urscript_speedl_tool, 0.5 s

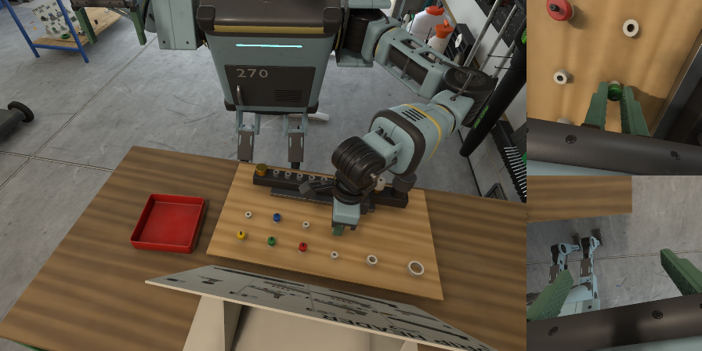R -344 305 714, 0 100 0, -100 0 7, 110. L 165 593 381, 0 100 0, 21 0 98, 17. Base. Camera 629, -1 74 67, 100 1 0

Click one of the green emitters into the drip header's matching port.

speedl(in_tool([0.000, 0.000, 0.000, 0.00, 0.00, 0.00]), a=5) # right
rq_move(0) # right
speedl(in_tool([0.008, 0.019, -0.047, 0.00, 0.00, 0.00]), a=5) # left
rq_move(255) # left
set_base([0.000, 0.000, 0.000])
